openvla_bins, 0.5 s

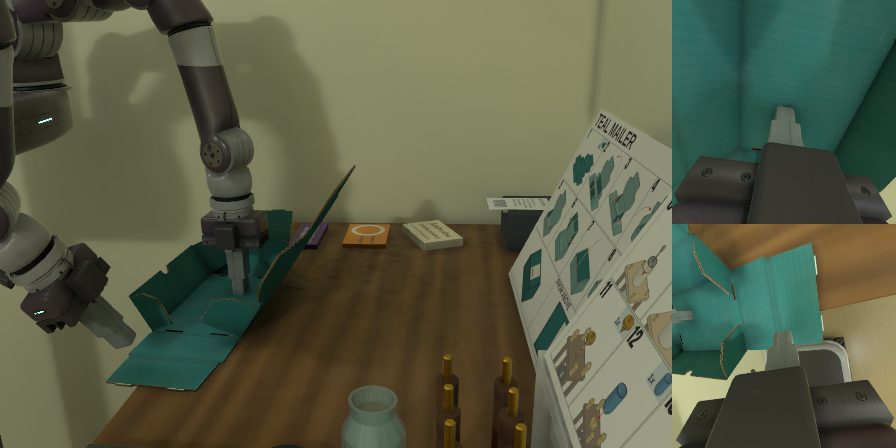R -274 143 794, 48 70 53, -16 66 -73, 0. L -155 100 1021, 5 95 31, -98 -2 22, 0. Base. Camera 1225, -4 -95 -31

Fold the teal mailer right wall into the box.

97 140 119 60 138 124 0 128 128 128 128 128 128 0 128 128 128
